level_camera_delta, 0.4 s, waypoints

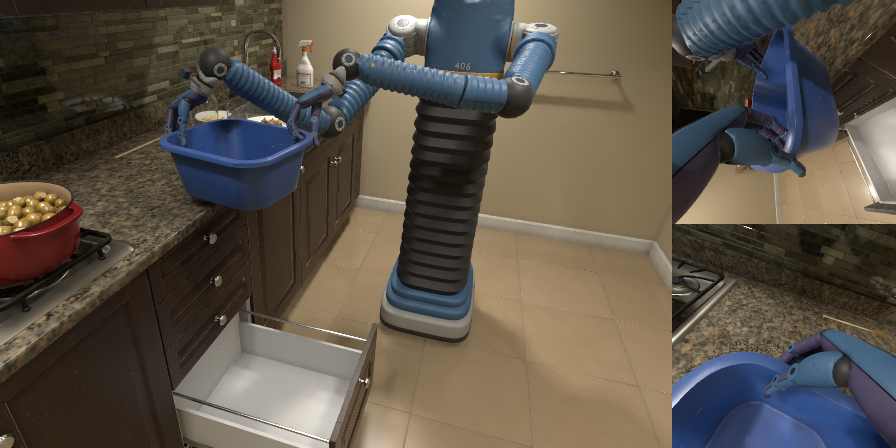R -426 395 1199, -5 89 -45, -86 19 47, 7, tips 15 27 146, 24 50 143, 6 49 143, -11 49 138. L -64 384 1207, -1 90 -44, 99 6 10, 25, tips 15 -23 146, 24 -62 142, 6 -65 142, -10 -66 138. Camera 1335, 1 47 88, 100 -3 0

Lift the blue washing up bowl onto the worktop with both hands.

R416497563499506499493t501528496i497488495m499492496r501491496 L416499541501505499485t502476498i498515495m500511496r500505499
